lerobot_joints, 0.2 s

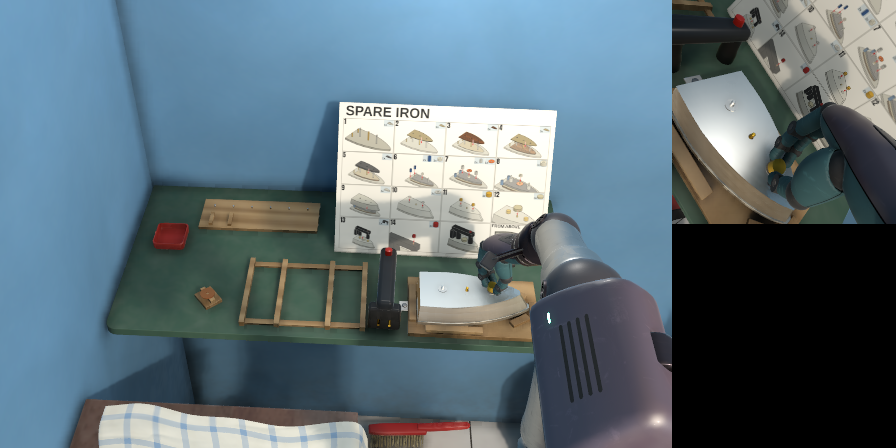R joints 27 6 -24 115 40 34 -62, 389 -273 924, -1 0 -100, 96 -29 -1, 10, tips 15 32 124, 24 57 125, 7 57 125, -10 43 56, -22 42 51. Torso joints 545. Base. Camera -202 623 2014, 56 -49 -67, -66 -75 0
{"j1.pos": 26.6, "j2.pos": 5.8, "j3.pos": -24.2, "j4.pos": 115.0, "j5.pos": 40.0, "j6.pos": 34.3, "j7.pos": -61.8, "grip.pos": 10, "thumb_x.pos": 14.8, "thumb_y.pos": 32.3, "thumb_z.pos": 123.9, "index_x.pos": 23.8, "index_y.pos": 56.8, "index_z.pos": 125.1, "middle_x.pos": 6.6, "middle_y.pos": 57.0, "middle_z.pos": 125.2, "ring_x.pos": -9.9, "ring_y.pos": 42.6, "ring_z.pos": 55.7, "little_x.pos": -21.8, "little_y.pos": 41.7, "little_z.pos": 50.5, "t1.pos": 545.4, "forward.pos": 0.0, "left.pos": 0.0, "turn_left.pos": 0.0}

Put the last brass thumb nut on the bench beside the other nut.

{"j1.pos": 35.5, "j2.pos": 13.6, "j3.pos": -22.1, "j4.pos": 106.5, "j5.pos": 49.0, "j6.pos": 56.8, "j7.pos": -95.7, "grip.pos": 0, "thumb_x.pos": 15.5, "thumb_y.pos": 44.7, "thumb_z.pos": 120.1, "index_x.pos": 22.2, "index_y.pos": 49.7, "index_z.pos": 122.5, "middle_x.pos": 6.1, "middle_y.pos": 50.4, "middle_z.pos": 121.8, "ring_x.pos": -10.0, "ring_y.pos": 42.8, "ring_z.pos": 55.6, "little_x.pos": -21.1, "little_y.pos": 40.9, "little_z.pos": 50.9, "t1.pos": 545.4, "forward.pos": 0.0, "left.pos": -0.1, "turn_left.pos": 0.0}
